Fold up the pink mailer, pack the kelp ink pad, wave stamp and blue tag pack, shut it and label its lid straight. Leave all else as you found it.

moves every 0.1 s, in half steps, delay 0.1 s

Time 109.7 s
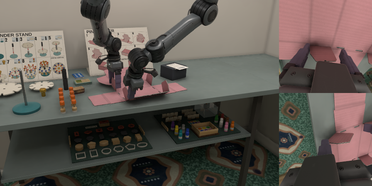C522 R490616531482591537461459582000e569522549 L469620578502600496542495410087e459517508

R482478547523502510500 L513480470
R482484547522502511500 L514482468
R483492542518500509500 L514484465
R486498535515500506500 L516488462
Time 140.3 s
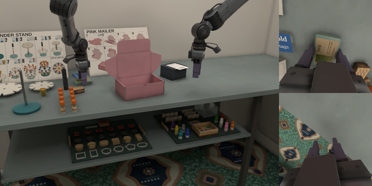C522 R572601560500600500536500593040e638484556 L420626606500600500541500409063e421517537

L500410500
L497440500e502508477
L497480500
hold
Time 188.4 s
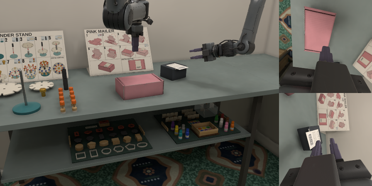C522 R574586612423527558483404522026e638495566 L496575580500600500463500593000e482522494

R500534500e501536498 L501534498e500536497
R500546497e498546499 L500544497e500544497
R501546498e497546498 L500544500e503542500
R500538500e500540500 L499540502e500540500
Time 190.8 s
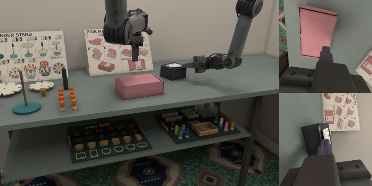C522 R566604623422526557483404522000e629514566 L496588581500600500463500593000e482536494

R507442490
R507436490
R505454494
R502482497
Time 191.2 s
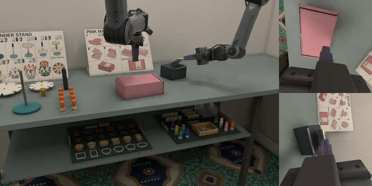C522 R568592622422526557483404522000e638503571 L496588581500600500463500593000e482535494

hold
hold
R461500465500504500500
R423502429500510500500
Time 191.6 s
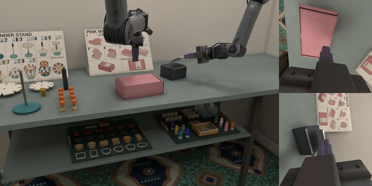C522 R567592621422526557483404521000e639502571 L496588581500600500463500593000e482535494

R407504415500514500500
R410502417500514500500
R413500419500512500500
R411502418500512500500e445554476
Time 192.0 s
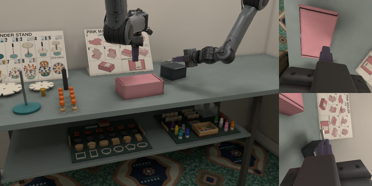C522 R544592600429526565486404523000e632512566 L496588581500600500463500593000e482535494

R410502417500512500500e436560472
R409502419500512500500e440564450
R411502418500512500500e449568421
R414502418500512500500e449568404
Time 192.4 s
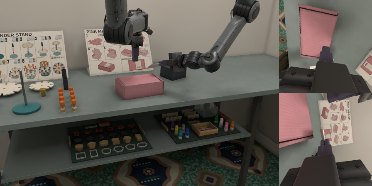C522 R524592582435527571488404525000e619526555 L496588581500600500463500593000e482535494

R414502418500512500500e445564391
R419502424502512501500e439550391
R452502454e459526431
R485500486500502500500
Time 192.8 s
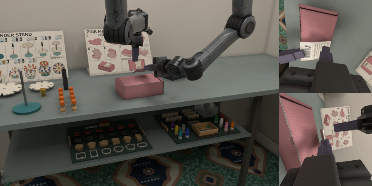C522 R508593566441526576490404525000e607537534 L495588580500600500463500593000e482535494

hold
hold
hold
hold
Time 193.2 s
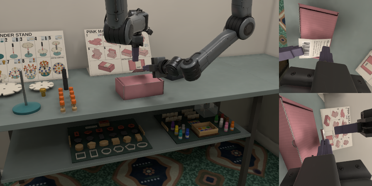C522 R508593566441526577490404525000e607537534 L496588580500600500463500593000e482535494

Le502504491
hold
Le506504489
hold
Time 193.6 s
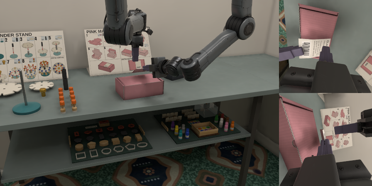C522 R508593566441526576490404525000e607537534 L496588581500600500463500593000e482536493

hold
R503516502500498500500 L517528508
R505532504 L532558511500502500500
R507536498500498500500 L534568511e514494515
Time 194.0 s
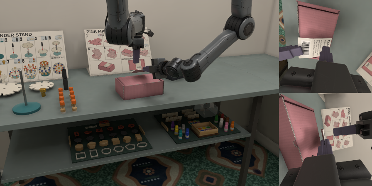C522 R508595567440526576490404525000e607537534 L498592582500600500463500593000e483536492

R506536489 L526566509500500500500e505494516
R504534488 L512556504
R506530489 L504544501
R503518492 L500534500
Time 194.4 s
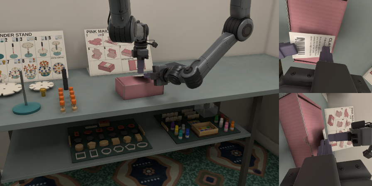C522 R510603565440526576490404525000e604538531 L503606583500600500463500593000e486535496

L499524502
L499516502
L500518500
hold
